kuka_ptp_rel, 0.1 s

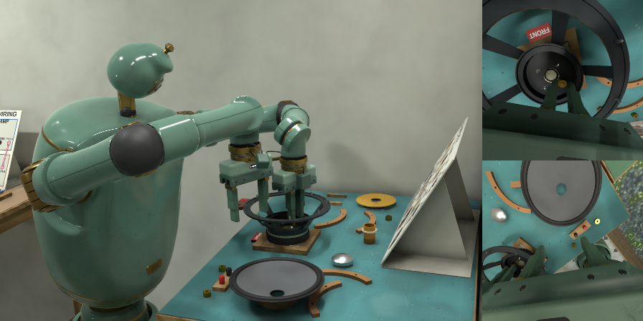R joints 126 15 -93 102 -104 106 -104, 453 -7 165, 0 0 -100, -39 -92 0, 68. L joints 106 56 -87 124 129 -113 -97, 450 231 73, 0 0 -100, 38 93 0, 18. Torso joints 189. Base. Camera 1062 -1049 616, -49 83 -27, 87 49 -7

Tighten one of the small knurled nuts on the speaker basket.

L: PTP_REL {A1 1.46, A2 -0.08, A3 -1.80, A4 -0.13, A5 -0.30, A6 1.41, A7 11.37}
